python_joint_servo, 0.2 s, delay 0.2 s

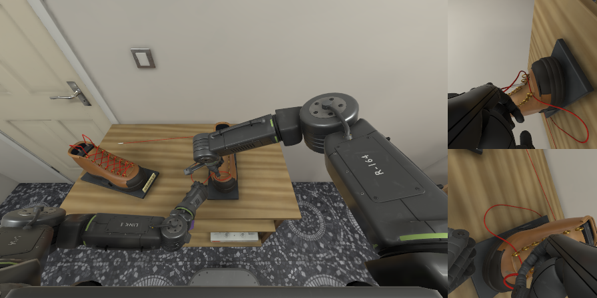R joints 90 4 -116 91 68 -72 69, 462 24 167, -26 -38 -89, 89 27 -37, 0, tips 15 34 90, 16 42 91, 6 38 54, -8 35 48, -18 34 44. L joints 40 46 -100 125 -38 -71 36, 415 108 139, 75 35 -56, -50 85 -14, 6, tips 14 -26 90, 15 -53 92, 5 -37 62, -9 -33 56, -18 -33 50. Torso joints 848. Base. Head 0 50. Camera 131 1 714, 64 0 -77, 0 -100 0
right.servo_j([1.564, 0.073, -2.027, 1.580, 1.194, -1.263, 1.204])
right.gripper.move(0.000)
right.move_thumb(0.015, 0.034, 0.090)
right.move_index(0.016, 0.042, 0.091)
right.move_middle(0.006, 0.038, 0.054)
right.move_ring(-0.008, 0.035, 0.048)
right.move_little(-0.018, 0.034, 0.044)
left.servo_j([0.704, 0.802, -1.743, 2.180, -0.662, -1.243, 0.627])
left.gripper.move(0.006)
left.move_thumb(0.014, -0.026, 0.090)
left.move_index(0.015, -0.053, 0.092)
left.move_middle(0.005, -0.037, 0.062)
left.move_ring(-0.009, -0.033, 0.056)
left.move_little(-0.018, -0.033, 0.050)
torso.move(0.848)
base.move(0.000, 0.000, 0.000)
head.move(0.001, 0.874)

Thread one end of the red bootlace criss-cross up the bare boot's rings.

right.servo_j([1.598, 0.109, -2.015, 1.604, 1.244, -1.254, 1.392])
right.move_thumb(0.015, 0.039, 0.088)
right.move_index(0.017, 0.037, 0.088)
right.move_ring(-0.008, 0.035, 0.049)
left.servo_j([0.668, 0.728, -1.744, 2.151, -0.864, -1.190, 0.391])
torso.move(0.846)
head.move(-0.001, 0.873)
